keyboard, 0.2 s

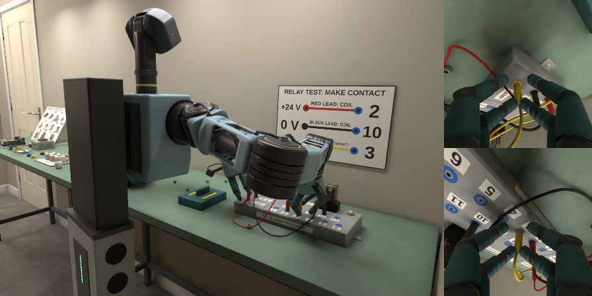R 251 339 846, 0 91 42, -97 10 -20, 24, tips 19 -20 131, 19 20 131, -19 9 127, -19 -10 128. L 80 340 974, 40 91 10, -4 -9 100, 25, tips 19 20 131, 19 -21 131, -19 -8 126, -19 10 127. Base. Camera 413, 0 19 98, 100 -2 0

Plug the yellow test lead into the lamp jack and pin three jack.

L> r2 x1
